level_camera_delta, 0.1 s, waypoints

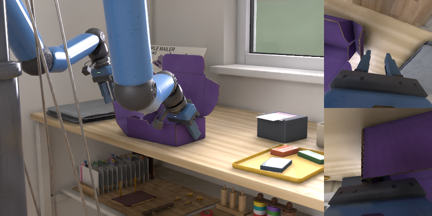R 95 370 1532, 41 80 44, -72 -1 69, 14. L -180 286 1731, 25 97 5, -72 15 68, 42. Base. Camera 1166, 0 18 98, 100 1 0

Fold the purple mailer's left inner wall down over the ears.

R502516498501500498497 L506526498499500498500 B500500500
